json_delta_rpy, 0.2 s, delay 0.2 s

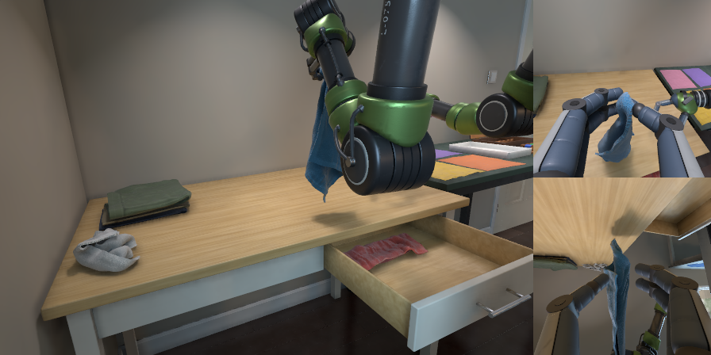R 571 -124 1021, -28 77 -57, -93 -36 -4, 35, tips 0 -26 145, 12 26 146, -12 26 146. L 544 55 1241, 87 -24 -44, -25 -97 4, 0, tips 0 6 141, 12 -7 144, -12 -6 144. Base. Camera -201 533 1184, 90 -36 -26, -38 -92 -5

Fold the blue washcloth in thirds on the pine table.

{"right": {"position": {"x": -3.3, "y": 12.7, "z": -0.2}, "rotation": {"roll": 3.2, "pitch": -3.9, "yaw": -2.0}, "grip": 0.17, "thumb": {"thumb_x": 0.0, "thumb_y": 6.4, "thumb_z": -1.8}, "index": {"index_x": 0.0, "index_y": -5.3, "index_z": -1.0}, "middle": {"middle_x": 0.0, "middle_y": -5.3, "middle_z": -1.0}}}
